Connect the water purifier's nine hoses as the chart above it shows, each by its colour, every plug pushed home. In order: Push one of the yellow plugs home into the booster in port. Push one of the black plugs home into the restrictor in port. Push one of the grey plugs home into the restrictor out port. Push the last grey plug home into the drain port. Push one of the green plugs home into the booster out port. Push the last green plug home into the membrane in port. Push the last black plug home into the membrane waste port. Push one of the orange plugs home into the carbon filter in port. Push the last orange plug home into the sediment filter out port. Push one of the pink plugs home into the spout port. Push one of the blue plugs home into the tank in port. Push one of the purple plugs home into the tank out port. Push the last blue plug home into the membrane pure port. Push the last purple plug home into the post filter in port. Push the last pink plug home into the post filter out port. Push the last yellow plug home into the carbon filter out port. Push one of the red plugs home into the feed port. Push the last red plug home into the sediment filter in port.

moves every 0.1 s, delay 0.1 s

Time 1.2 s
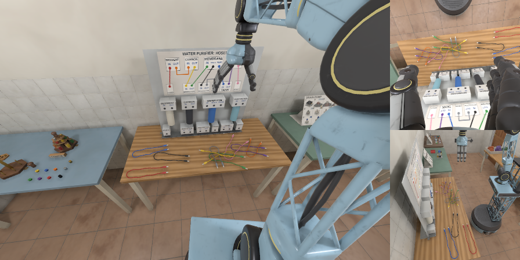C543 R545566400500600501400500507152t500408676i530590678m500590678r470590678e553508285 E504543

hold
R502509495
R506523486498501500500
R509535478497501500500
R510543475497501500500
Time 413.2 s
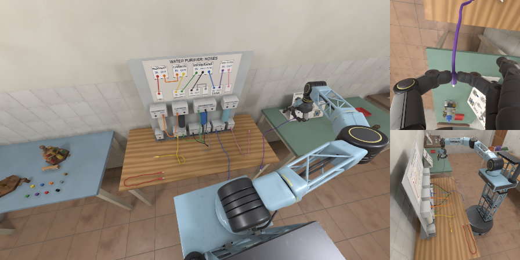C550 R699677431518598504477500597006t500482657i530595676m500512660r470594676e652604318 E484550

R499484502
Rt500515491i500499500m500474483r500499501
Rt500512493i500496502m500479487r500496502
Rt500509496i500495502m500484491r500495502
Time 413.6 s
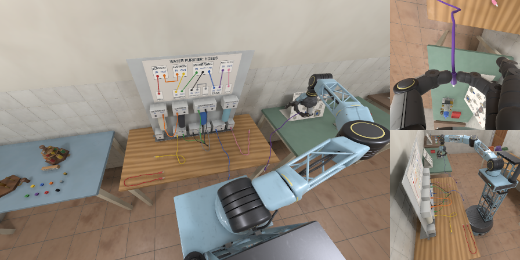C550 R698669432517598504475500597006t500482657i530594676m500512660r470594676e651600320 E484550

Rt500508496i500498501m500485492r500498501
Ri500501500r500501500
Ri500503499r500503499
hold
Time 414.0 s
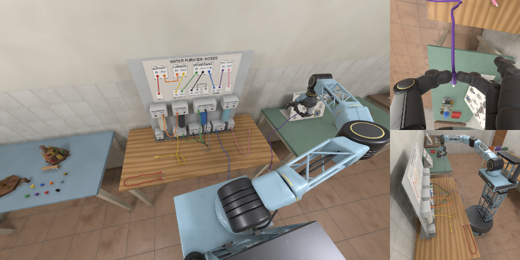C550 R698669432517598504475500597007t500482657i530591678m500512661r470591678e651600320 E484550

hold
hold
hold
hold
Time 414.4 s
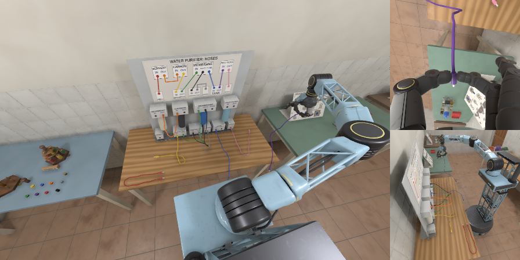C550 R698669432517598504475500597007t500482657i530593677m500512661r470593677e651600320 E484550

hold
hold
hold
hold
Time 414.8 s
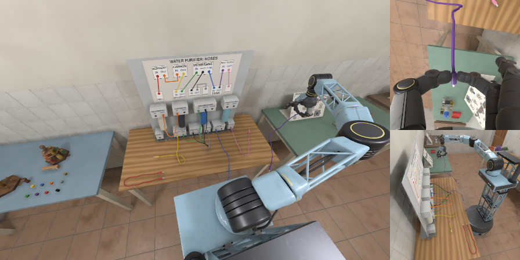C550 R698669432517598504475500597007t500482657i530593677m500512661r470593677e651600320 E484550

hold
hold
hold
hold
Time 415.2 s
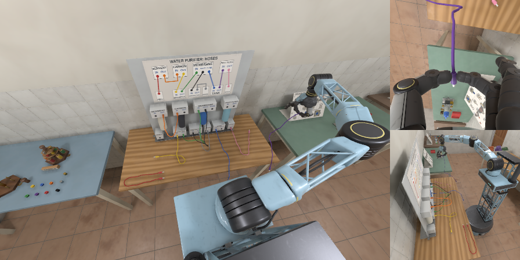C550 R698669432517598504475500597007t500482657i530593677m500512661r470593677e651600320 E484550

hold
hold
hold
hold
